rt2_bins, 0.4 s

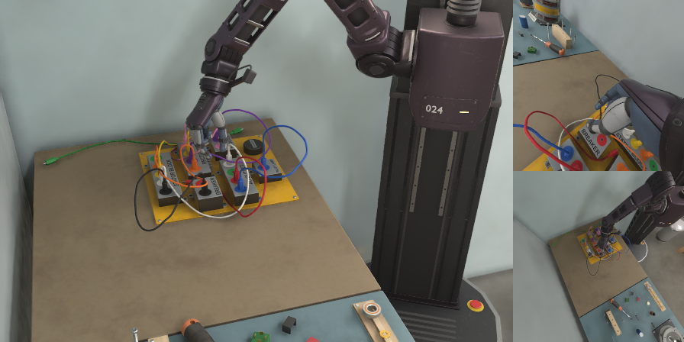R 351 -460 149, 9 29 -95, 82 -57 -10, 12, tips 13 22 105, 13 57 106, 5 36 62, -8 34 55, -17 33 50. Base. Camera 1415 -99 829, -81 -21 -55, -24 97 -1

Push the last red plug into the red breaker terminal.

0 142 148 130 93 157 95 216 128 128 128 128 128 128 128 128 128 128 128 128 128 128 128 128 128 128
